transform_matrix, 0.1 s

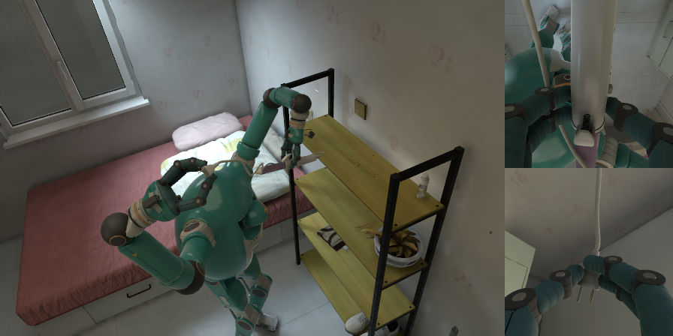R 296 -442 1748, 76 51 40, -64 51 57, 6, tips 0 -14 146, 12 3 144, -12 16 147. L 269 132 1316, -14 -37 -92, 68 -71 18, 27, tips 0 22 145, 12 -22 146, -12 -22 146. Camera 654 -923 2219, -36 69 -63, 92 36 -13
right matrix: -0.079 -0.643 0.762 0.296 0.692 0.515 0.506 -0.442 -0.717 0.567 0.405 1.748; gripper: 0.006; thumb: 0.000 -0.014 0.146; index: 0.012 0.003 0.144; middle: -0.012 0.016 0.147
left matrix: 0.724 0.676 -0.139 0.269 0.595 -0.714 -0.369 0.132 -0.348 0.185 -0.919 1.316; gripper: 0.027; thumb: 0.000 0.022 0.145; index: 0.012 -0.022 0.146; middle: -0.012 -0.022 0.146

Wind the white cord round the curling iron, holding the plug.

right matrix: -0.036 -0.612 0.790 0.294 0.708 0.543 0.452 -0.471 -0.706 0.575 0.413 1.743; gripper: 0.000; thumb: 0.000 -0.004 0.142; middle: -0.012 0.000 0.140
left matrix: 0.797 0.560 -0.228 0.252 0.413 -0.780 -0.470 0.118 -0.441 0.280 -0.853 1.340; gripper: 0.012; thumb: 0.000 -0.001 0.135; index: 0.012 -0.003 0.139; middle: -0.012 -0.004 0.140
